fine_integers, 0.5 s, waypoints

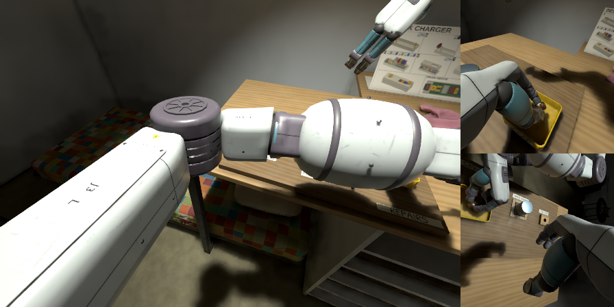R 755 -449 282, 53 -19 -83, -40 81 -43, 90, tips 21 3 153, 30 113 154, 6 113 154. L 571 -504 71, 19 -58 -79, -95 -32 1, 3, tips 22 -41 153, 24 -72 155, 9 -56 79. Base. Camera 259 -10 434, 72 -9 -69, -12 -99 0
75460,-44877,28193,-7112,25221,-4605,9020,2117,261,15297,3002,11316,15431,562,11327,15423,57070,-50411,7110,21629,-15513,7249,280,2180,-4059,15278,2432,-7205,15455,883,-5552,7858,0,0,0

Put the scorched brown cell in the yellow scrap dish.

75535,-44909,28125,-7115,25227,-4593,9005,2148,288,15273,2996,11271,15442,567,11346,15425,57610,-51955,5053,21595,-15480,7423,56,2232,-4333,15237,2491,-7034,15397,883,-5466,7907,54,-22,-3
